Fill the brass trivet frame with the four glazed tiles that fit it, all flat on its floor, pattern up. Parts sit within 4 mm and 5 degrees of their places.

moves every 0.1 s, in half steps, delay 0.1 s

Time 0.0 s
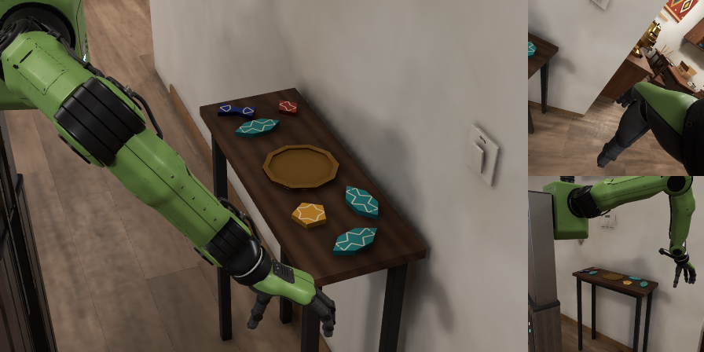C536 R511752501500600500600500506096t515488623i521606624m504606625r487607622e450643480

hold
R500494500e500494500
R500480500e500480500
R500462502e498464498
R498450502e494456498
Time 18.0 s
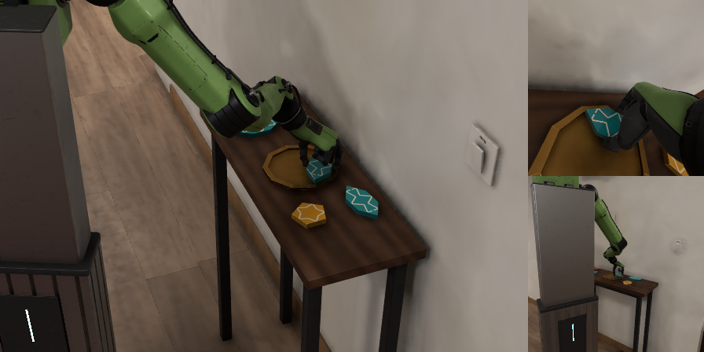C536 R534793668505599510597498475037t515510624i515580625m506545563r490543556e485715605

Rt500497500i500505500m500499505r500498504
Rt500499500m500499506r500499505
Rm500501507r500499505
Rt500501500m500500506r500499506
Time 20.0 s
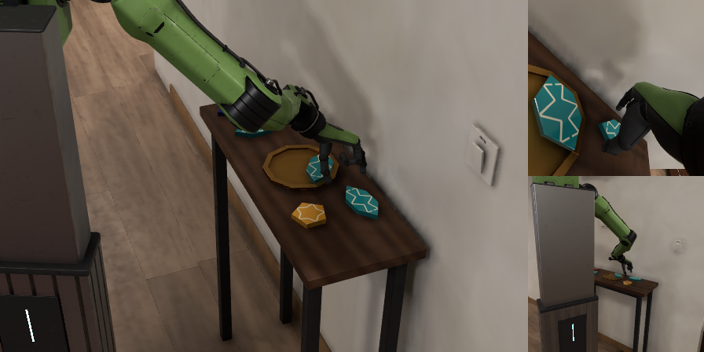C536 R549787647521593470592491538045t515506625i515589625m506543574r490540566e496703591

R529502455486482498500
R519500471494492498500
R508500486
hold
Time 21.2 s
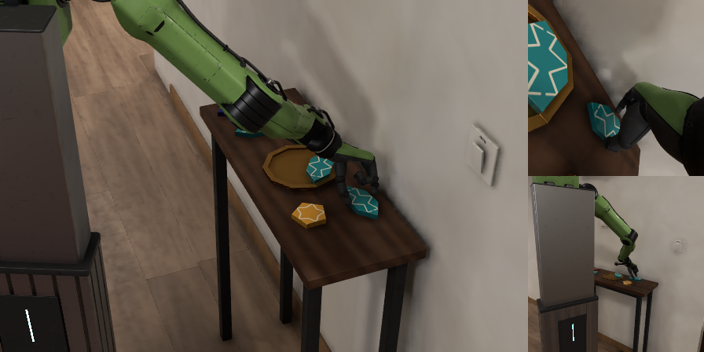C536 R555793638523590463587498550037t515511625i515582625m506544573r490540566e495704591

Rt500503500i500499500
Rt500508499i500490499r500500501
Rt502522496i502477496m500500497r500500497
Rt503533492i504465491
R500500500m500500497r500500497
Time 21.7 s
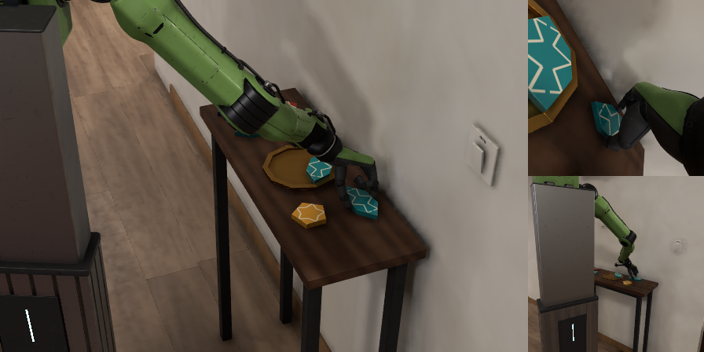C536 R555795638522590464587498550032t515514624i515580625m506544573r490540565e494706593

Rt503535491i504464490m500500497r500500497
Rm500500497
R500498500t503532492i503468491m500500497r500500497
R500488500500500498500t502529493i503472493m500500497r500501497
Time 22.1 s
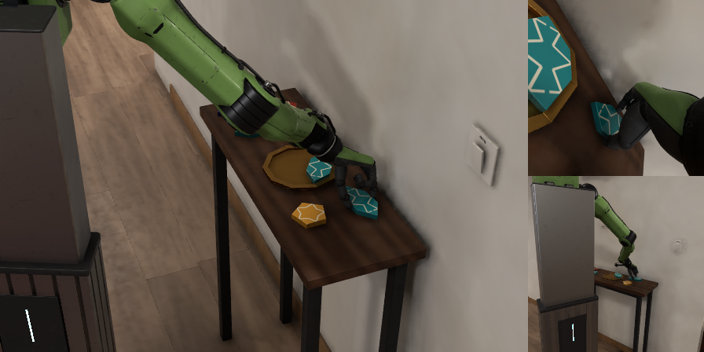C536 R555795638522590464587498550032t515514624i515578625m506544569r490540561e494706593

R498474502500496496500t502526495i503474495m500500497
R488464512500482498500t501524495i502476495m500500497r500501497
R477462517498466500500t501522496i501478496m500500497r500501498
R469472525498454504500t501521496m500501498
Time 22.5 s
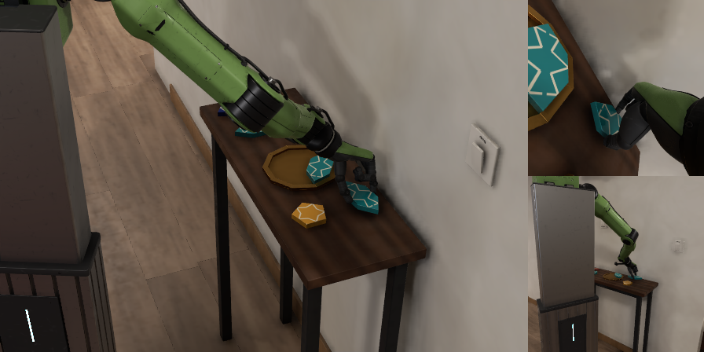C536 R554791639526590465584497554032t515514624i516579625m506544565r490541558e496702589

R467486527498448506500t501520496i502479496r500501499
R465496529498448506500t501519497m500501499r500501499
R465498531498448506500i503480497
R461500533498448504500t501519497
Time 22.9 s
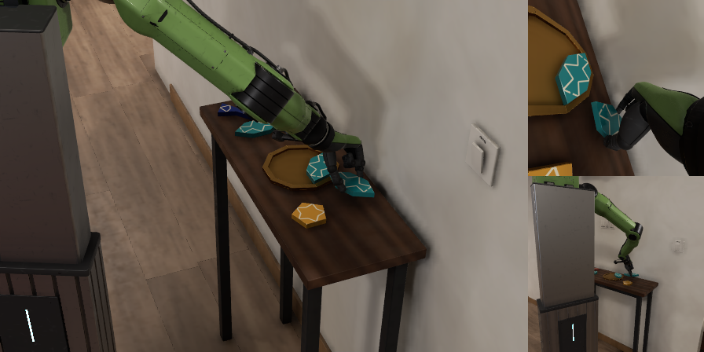C536 R547787646534591475556501583033t515514624i514579625m506545563r490543556e500694584

R459500535500448502500i502481497
R455500539502450500500t501519497
R453500541504454500500
R459498537504468498500
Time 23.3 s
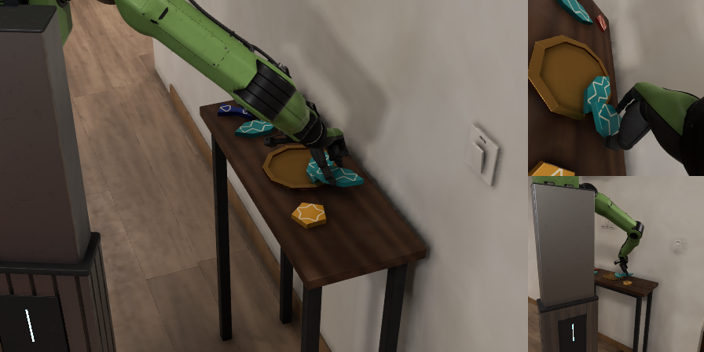C536 R539787654540591489523502597033t515514624i515579625m506545563r490543556e500693583

R469496529504482498500
R481496515502492500500
R494498504
hold
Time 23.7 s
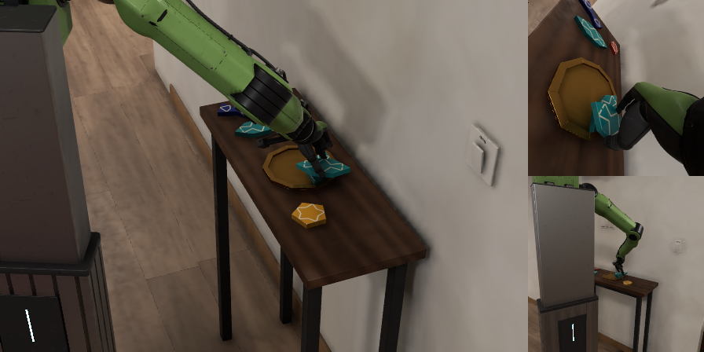C536 R534787660542591496510500599033t515514624i515579625m506545563r490543556e499695583

hold
hold
B500500501
B500500511
B500500528
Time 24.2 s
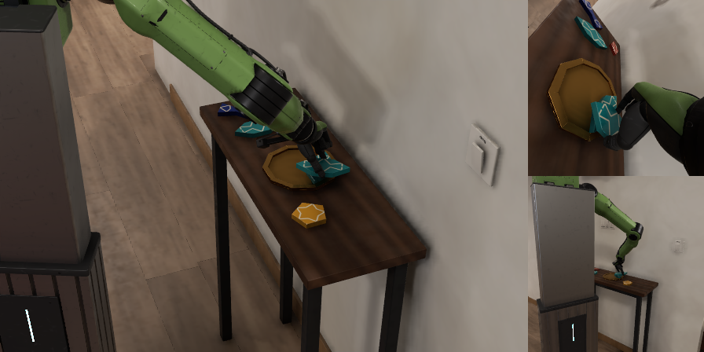C536 R534787660542591496510499599033t515514624i515579625m506545563r490543556e499695583

R498498504 B500500545
B500500552
B500500548
B500500533
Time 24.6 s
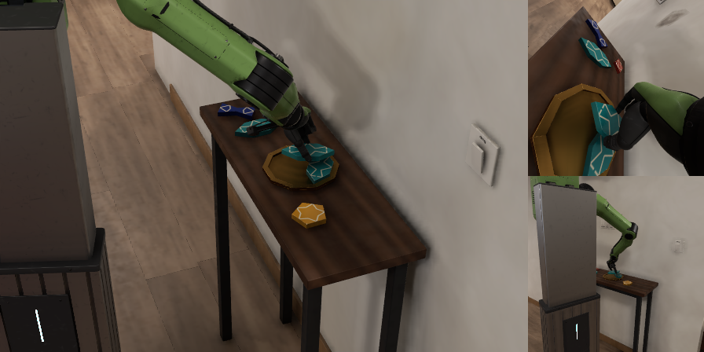C536 R524787678542591502498499600033t515514624i515579625m506545563r490543556e500695595

hold
R502500494
R502500496
hold
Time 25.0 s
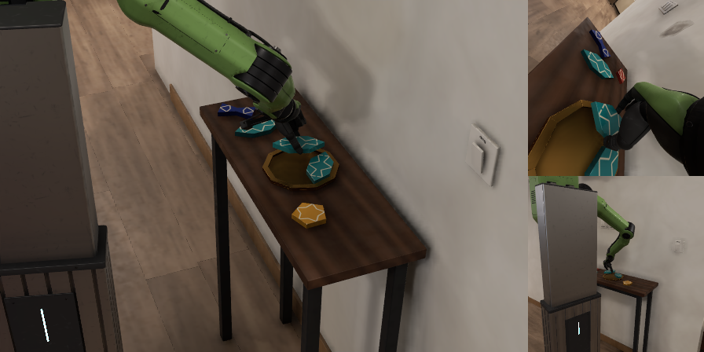C536 R521787682542591503494500600033t515514624i515579625m506545563r490543556e499695602

Rt500518498
hold
hold
hold
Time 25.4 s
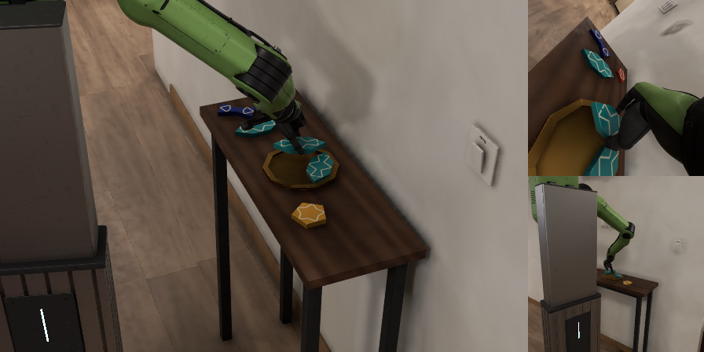C536 R521787683542591503494500600033t515513625i515578625m506545563r490543556e499695601

hold
hold
hold
R498508500
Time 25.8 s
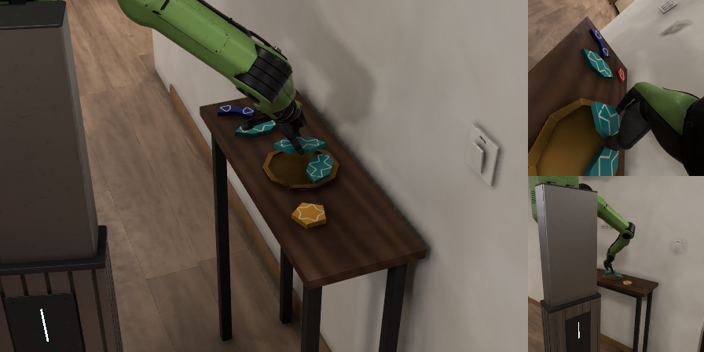C536 R521787683542591503494499600033t515513625i515578625m506545563r490543556e499695601

R498516500502498500500
R498518500
R498514502
R500510500
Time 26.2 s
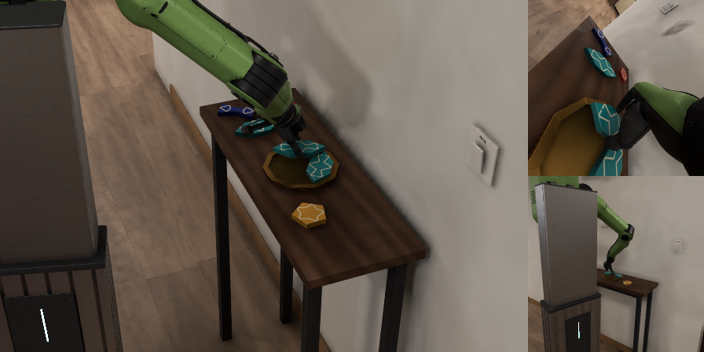C536 R521790682542591504493499600033t515513625i515578625m506545563r490543556e497698601

R500508498
R500510498
R500510500
R500506502
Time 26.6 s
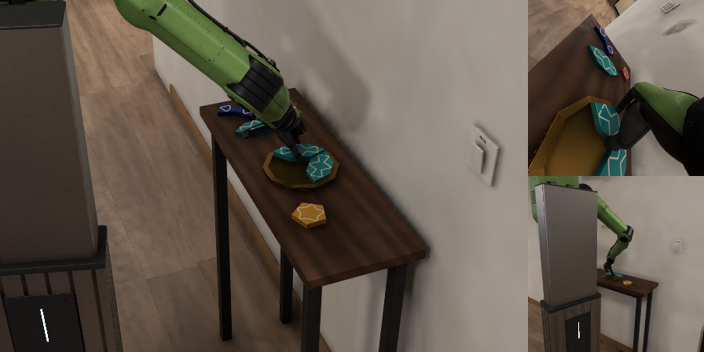C536 R521792682542591504493498600033t515513625i515578625m506545563r490543556e496700601

R500502504500502500500t500515498i501486498
Rt500505500i500495500
R500500502t500499500i500501500
Rt500498500i500502500
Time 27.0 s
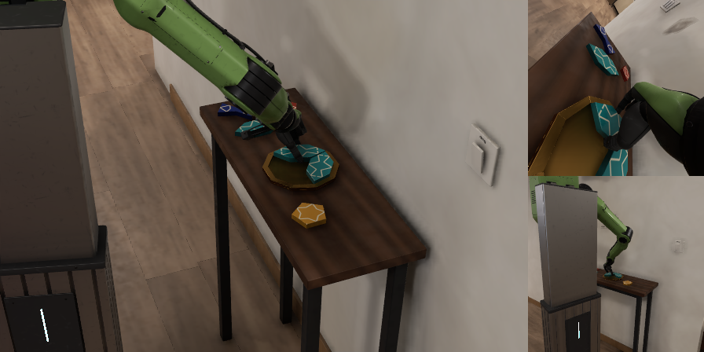C536 R521793683542591504494498600035t515512625i515579626m506545563r490543556e495701602

Rt500497500i500503500
Rt500496500i500504500
Ri500504500m500499505r500498504
R498498500t500498500m500499506r500497506
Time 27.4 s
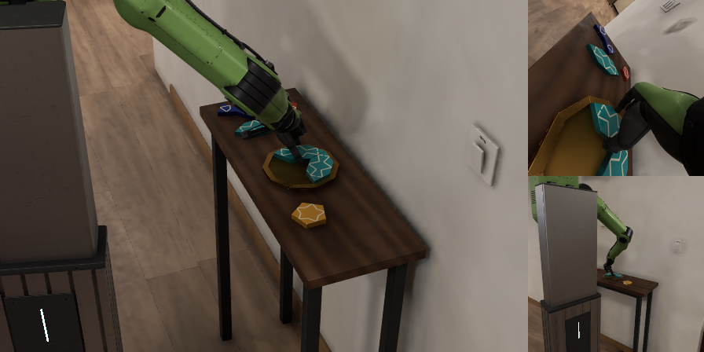C536 R521793683542591504494498600040t515509625i515583626m506545563r490543556e495701602

R498488500m500500506r500497507
R496474500498496500500t500497500i500504500m500500506r500499506
R484466495498486498500m500500505
R468468491496474498500m500499504r500501503
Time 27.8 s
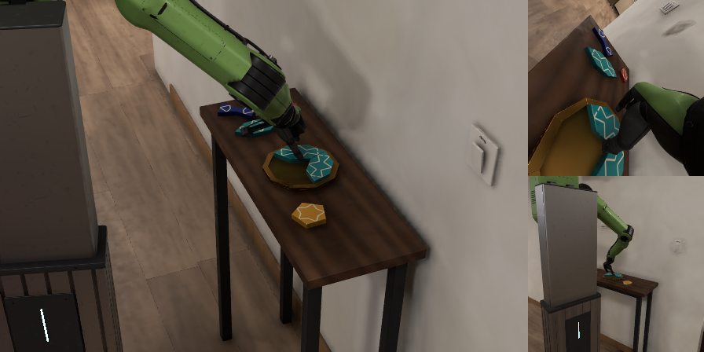C536 R520789683542591505492499600044t515506625i515587626m506544571r490539564e497699601

R452482484496466498500
R445494482496464498500m500500501
R450500484498474498500
R464500489498486500500
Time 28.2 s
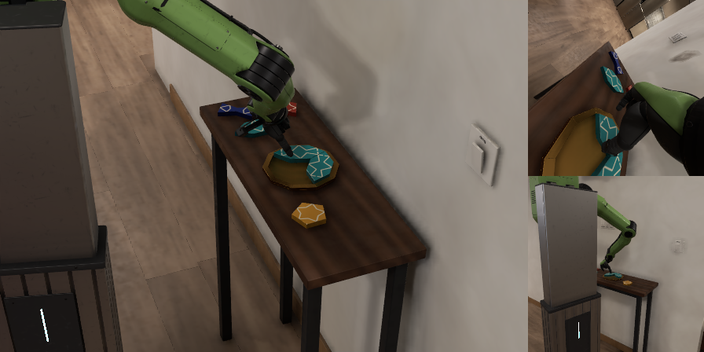C536 R510786680542590513468502595046t515505625i515588626m506544574r490540566e500692598

R480500493
R492500496500498500500
R500500498500498500500
hold
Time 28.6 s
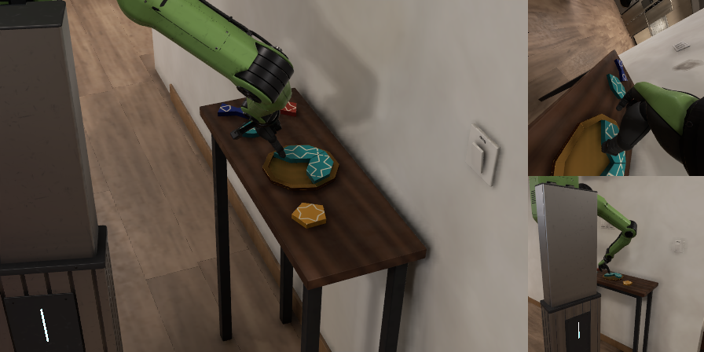C536 R507786679541590513465502594046t515505625i515588626m506544574r490540566e500692597

hold
B501500500
B510500505
B525500512
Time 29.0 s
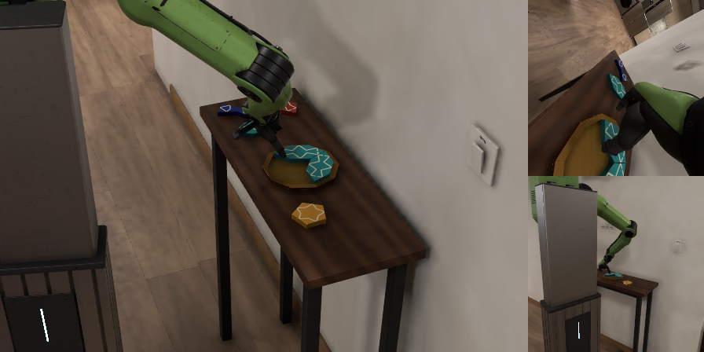C536 R507786680541590514464502593046t515505625i515588626m506544574r490540566e500692599

B540501520
B547501524
R496500510 B547501524
B538501518
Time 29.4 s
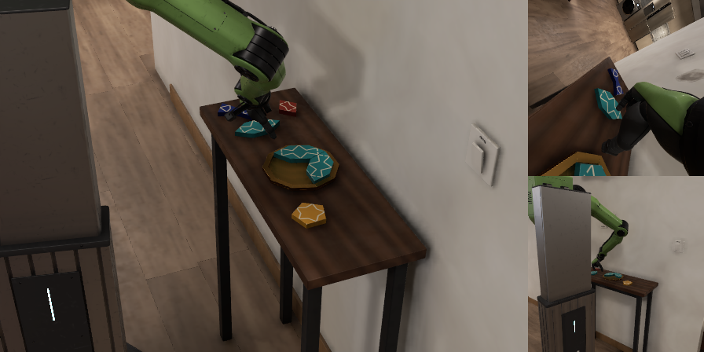C536 R500786703540590516459502591046t515505625i515588626m506544574r490540566e498692617

B522500511
hold
R502498490
hold
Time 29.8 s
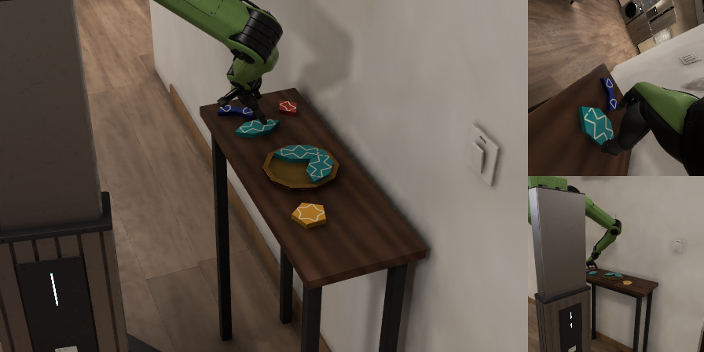C536 R496786713540590517457502590046t515505625i515588626m506544574r490540566e496692631

hold
hold
hold
hold
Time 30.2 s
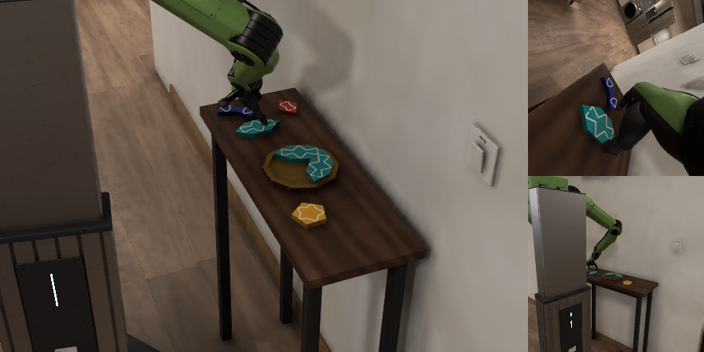C536 R496786714540590517457502590046t515505625i515588626m506544574r490540566e496692631

hold
hold
hold
hold
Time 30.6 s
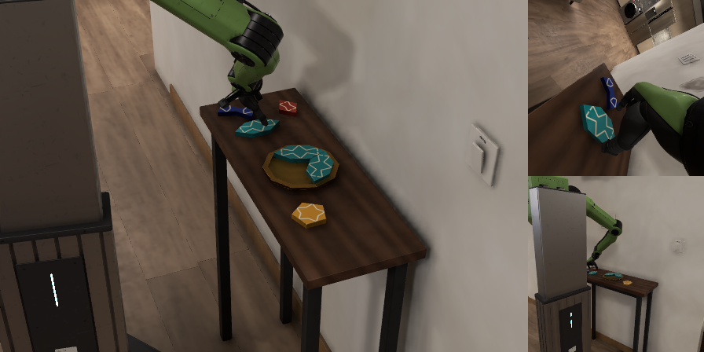C536 R496786713540590517457502590046t515505625i515588626m506544574r490540566e496692631

hold
hold
R500518500504500500500t500502500i500497500
R500538504506500498500t500503500
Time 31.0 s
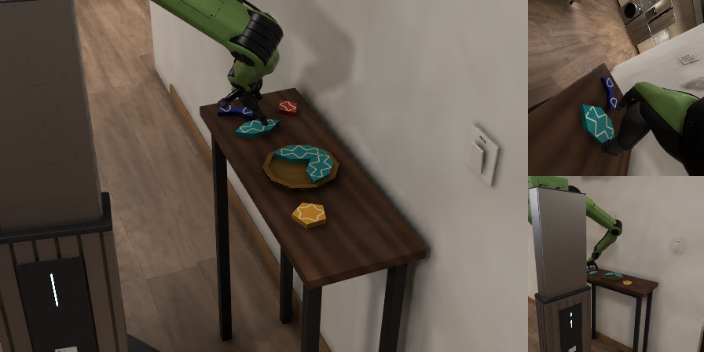C536 R496787713540590518457501590046t515505625i515588626m506544574r490540566e495693630

R500546504506502498500i500497500
R498538502504500498500t500503500i500496500
R498524500t501514499i501485499m500500498r500500498
R500512500t500503500i500496500m500500501r500499500
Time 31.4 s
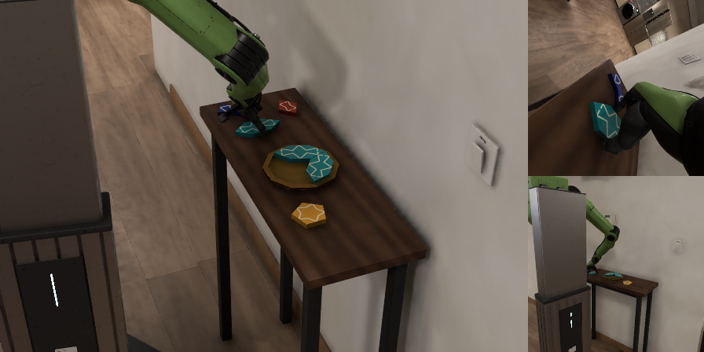C536 R496795714541589521457499590040t515509625i515583626m506544574r490540566e489701629

R500504500500500500500t500503500m500500501r500500501
R500502500t501510499i501488499m500499500r500500499
Rt502523496i503474495m500500497r500500497
Rt503534492i504465490r500500497
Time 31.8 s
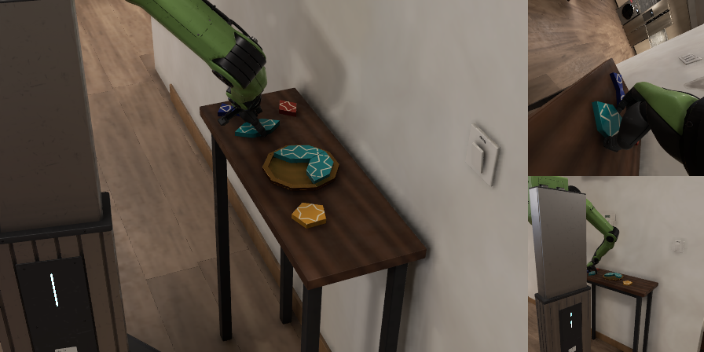C536 R496796714541589521457499590033t515513624i515578626m506543573r490540564e488703629

Rm500500497r500500497
Rt503535491i505464489m500500497r500500497
R500496500t503533492i505467490m500500497
R502482500498500502500t502528494i503470492m500500497r500500497
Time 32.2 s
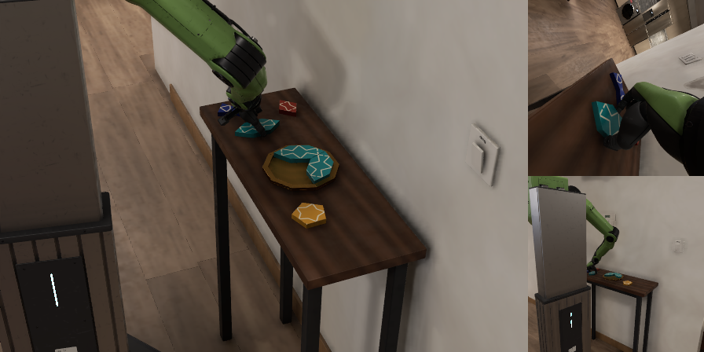C536 R496795714541589521457499590032t515514624i518578626m506544569r490540561e488703629

R502468496494504504500t502525495i500473493m500500497
R504460488488520506500t502523496i501475495m500500497r500501497
R507460478484538507500t502522496i501477495m500500497
R511468470486552508500t502521496i502478495m500500497r500501498
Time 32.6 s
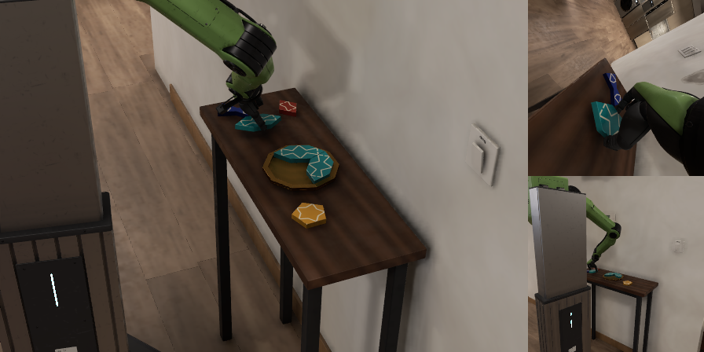C536 R497788711540591509470504595032t515513624i515578626m506544565r490541558e494694630

R513478464488558506500t502520497i502478496m500501498r500501499
R515486460492560504500t501520497i502479496r500501499
R515490458494560502500t501519497m500501499r500501499
R515494456496560498500i502480496r500501499
